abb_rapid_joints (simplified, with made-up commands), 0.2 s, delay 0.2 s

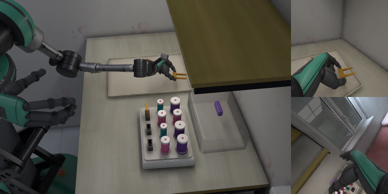R joints 53 41 1 139 52 -86 115, 466 -158 506, 51 84 -16, 84 -53 -10, 96, tips 15 -12 123, 21 106 124, 4 106 125, -13 107 122, -28 104 102. L joints 31 21 -8 85 -30 -82 116, 617 445 67, 61 21 -76, 21 -97 -10, 21, tips 15 -20 125, 15 -68 126, 7 -44 68, -10 -41 61, -21 -40 55. Torso joints 223. Base. Camera 790 -550 946, -21 67 -71, 96 27 -3
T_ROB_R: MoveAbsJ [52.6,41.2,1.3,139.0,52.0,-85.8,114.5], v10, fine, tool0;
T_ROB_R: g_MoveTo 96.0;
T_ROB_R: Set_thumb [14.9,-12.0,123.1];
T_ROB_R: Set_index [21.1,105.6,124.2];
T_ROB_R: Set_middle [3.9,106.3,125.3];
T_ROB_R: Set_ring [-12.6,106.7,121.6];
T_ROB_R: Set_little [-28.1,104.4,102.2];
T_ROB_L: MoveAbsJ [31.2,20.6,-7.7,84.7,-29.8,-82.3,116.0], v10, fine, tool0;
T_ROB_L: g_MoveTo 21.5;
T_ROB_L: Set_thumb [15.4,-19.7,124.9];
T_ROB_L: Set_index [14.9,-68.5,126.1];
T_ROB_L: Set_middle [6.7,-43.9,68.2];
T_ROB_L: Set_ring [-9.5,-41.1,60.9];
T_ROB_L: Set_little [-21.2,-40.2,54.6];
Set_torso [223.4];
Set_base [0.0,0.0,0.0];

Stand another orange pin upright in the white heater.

T_ROB_R: MoveAbsJ [52.8,41.2,1.2,139.0,52.1,-85.9,114.5], v10, fine, tool0;
T_ROB_L: MoveAbsJ [28.7,26.8,-17.3,98.4,-31.2,-83.2,101.4], v300, fine, tool0;
T_ROB_L: g_MoveTo 6.3;
T_ROB_L: Set_thumb [15.9,-26.1,123.9];
T_ROB_L: Set_index [15.7,-61.7,124.9];
T_ROB_L: Set_middle [6.7,-43.8,68.1];
T_ROB_L: Set_ring [-9.6,-41.2,60.8];
T_ROB_L: Set_little [-21.4,-39.4,55.3];
